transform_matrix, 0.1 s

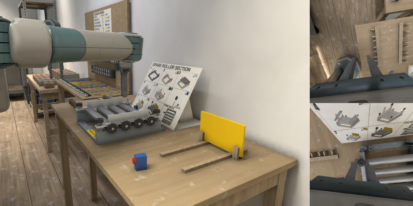R 679 107 118, 0 0 -100, -43 -90 0, 28. L 464 434 194, 0 0 -100, 98 -18 0, 43. Base. Camera -27 -907 375, 65 72 -24, 74 -67 1
right matrix: 0.903 -0.430 0.001 0.679 -0.430 -0.903 0.003 0.107 0.000 -0.003 -1.000 0.118; gripper: 0.028
left matrix: 0.182 0.983 0.004 0.464 0.983 -0.182 -0.001 0.434 -0.001 0.004 -1.000 0.194; gripper: 0.043
base: 0.000 0.000 0.000

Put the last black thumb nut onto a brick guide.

right matrix: 0.903 -0.430 0.004 0.686 -0.430 -0.903 -0.001 0.104 0.003 -0.001 -1.000 0.118; gripper: 0.016
left matrix: 0.182 0.983 0.004 0.464 0.983 -0.182 0.000 0.434 0.001 0.004 -1.000 0.194
